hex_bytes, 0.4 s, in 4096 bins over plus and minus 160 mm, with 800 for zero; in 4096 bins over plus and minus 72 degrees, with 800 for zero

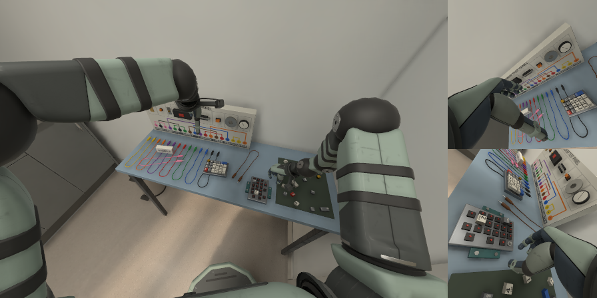R 239 622 377, 4 100 -5, -59 6 80, 15, tips 13 20 104, 13 59 105, 6 36 62, -9 34 56. L -93 324 429, 0 100 0, 13 0 -99, 81, tips 13 10 103, 18 -89 104, 3 -89 105, -11 -90 102. Base. Camera 685, 0 73 68, 100 0 0

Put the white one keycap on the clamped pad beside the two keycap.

4898528557A5818B68D048008008008008008008008008008008008007FC8027FF800800800000800800800800800800800800800800800800800800800
